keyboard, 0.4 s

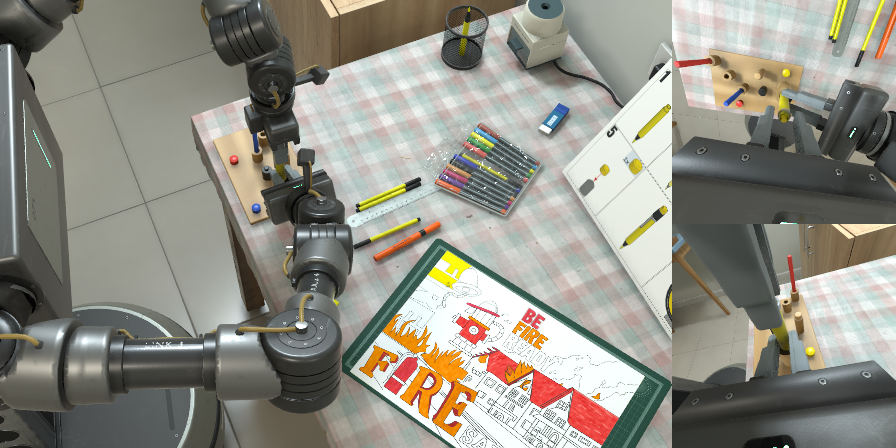R -94 1276 868, -34 50 80, 92 0 39, 15. L -98 1209 876, 0 100 0, 35 0 -94, 27. Base. Camera 2107, 0 86 52, 100 0 0

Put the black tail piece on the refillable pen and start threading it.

R> x15 L> a19 r16 w22 e17 z3
